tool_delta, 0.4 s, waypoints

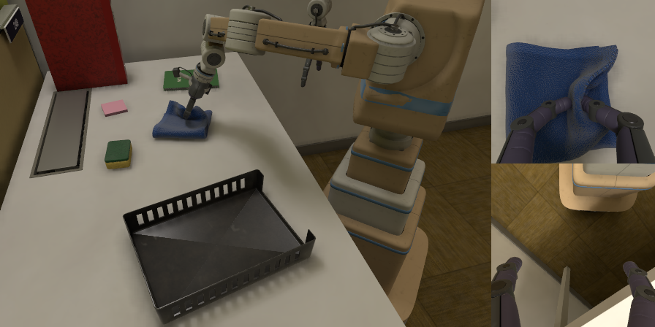R 239 599 1231, 0 100 0, -50 0 -87, 126, tips 0 -74 146, 0 74 147. L -187 630 1018, -41 91 10, 12 -6 99, 7, tips 0 15 144, 0 -9 143. Camera 672, 0 64 77, 100 0 0

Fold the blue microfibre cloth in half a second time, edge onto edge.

R500500500500500500500i500500500 L526536477497500498535t500515502i500480503
